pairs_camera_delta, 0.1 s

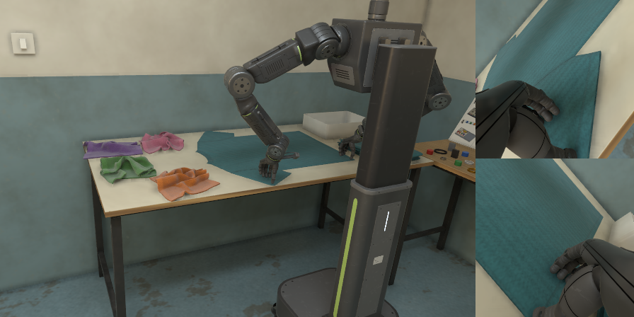R 531 -14 1931, -6 93 35, -59 -32 74, 46, tips 12 10 104, 18 69 105, 3 69 105, -10 69 102, -23 71 92. L 135 80 1624, -6 93 36, 20 36 -91, 46, tips 13 -10 104, 18 -69 105, 3 -68 105, -10 -69 102, -23 -70 91. Base. Camera 658, 6 -93 -36

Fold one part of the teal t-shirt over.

R: position x=+0 y=+4 z=+1 grip=+1 thumb thumb_x=+0 thumb_y=+0 thumb_z=+0 index index_x=+0 index_y=+0 index_z=+0 middle middle_x=+0 middle_y=+0 middle_z=+0 ring ring_x=+0 ring_y=-1 ring_z=+0 little little_x=+0 little_y=-1 little_z=+0 | L: position x=-1 y=+4 z=+1 grip=+1 thumb thumb_x=+0 thumb_y=+0 thumb_z=+0 index index_x=+0 index_y=-1 index_z=+0 middle middle_x=+0 middle_y=+0 middle_z=+0 ring ring_x=+0 ring_y=+1 ring_z=+0 | base forward=+0 left=+0 turn_left=+0.0
